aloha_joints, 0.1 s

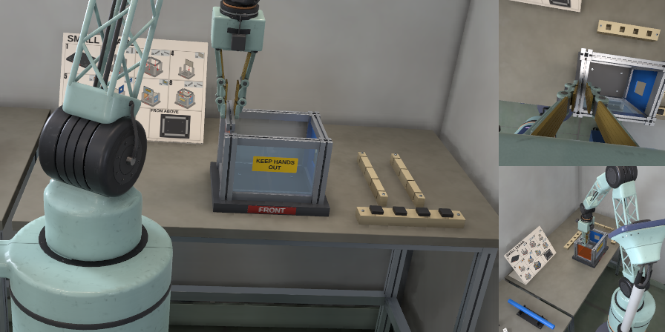R joints 30 19 127 3 32 -32, 529 -279 233, 5 0 -100, -1 -100 0, 19. Torso joints 161. Base. Camera -1125 -116 888, 89 -12 -44, -9 -99 9
[0.523, 0.340, 2.212, 0.044, 0.551, -0.552, 0.11, 0.161, 0.000, 0.000, 0.000]

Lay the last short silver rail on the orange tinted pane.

[0.523, 0.345, 2.216, 0.045, 0.541, -0.553, 0.00, 0.161, 0.000, 0.000, 0.000]
